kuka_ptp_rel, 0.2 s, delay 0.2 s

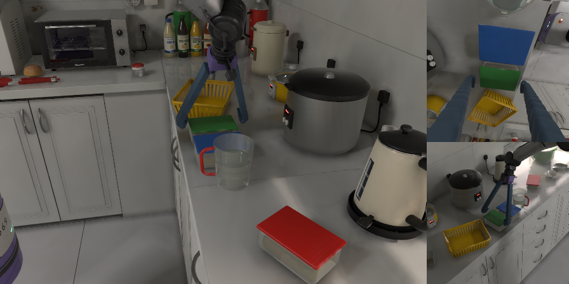R joints -2 38 91 36 56 -110, 778 222 72, 0 48 -88, -100 -1 0, 184. Torso joints 83. Camera 579 -850 595, 16 86 -49, 98 -18 0

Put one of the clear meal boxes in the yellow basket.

; hold
